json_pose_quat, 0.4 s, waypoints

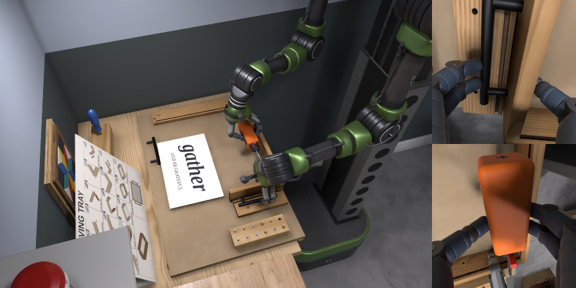R 409 7 975, -30 14 -94, -95 -5 29, 35, tips 0 -22 142, 12 29 148, -12 30 147. L 424 202 900, 1 1 -100, 2 -100 -1, 45, tips 0 30 145, 12 -32 146, -12 -32 146. Base. Camera 734 798 1951, -16 -62 -77, -96 28 -3
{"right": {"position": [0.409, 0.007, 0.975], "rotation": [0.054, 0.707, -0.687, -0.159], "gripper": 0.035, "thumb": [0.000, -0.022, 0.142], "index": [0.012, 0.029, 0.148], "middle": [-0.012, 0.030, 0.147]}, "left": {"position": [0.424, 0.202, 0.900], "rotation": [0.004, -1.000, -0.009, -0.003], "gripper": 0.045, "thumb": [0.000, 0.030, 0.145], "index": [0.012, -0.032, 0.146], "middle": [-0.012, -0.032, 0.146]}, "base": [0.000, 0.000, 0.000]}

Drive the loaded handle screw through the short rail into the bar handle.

{"right": {"position": [0.417, 0.009, 0.977], "rotation": [0.057, 0.690, -0.701, -0.173], "gripper": 0.020, "thumb": [0.000, 0.011, 0.124], "index": [0.012, -0.004, 0.135], "middle": [-0.012, -0.003, 0.135]}, "left": {"position": [0.423, 0.200, 0.895], "rotation": [0.000, -1.000, -0.011, -0.001], "gripper": 0.030, "thumb": [0.000, 0.004, 0.136], "index": [0.012, -0.005, 0.138], "middle": [-0.012, -0.006, 0.138]}}
